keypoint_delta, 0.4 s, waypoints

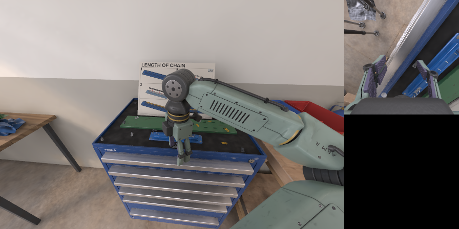R 19 337 285, 0 100 1, -45 0 89, 76. Base. Head 1 32. Camera 362, 0 53 84, 100 0 0

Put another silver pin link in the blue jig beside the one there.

R523501512498499503502500495 B500500500
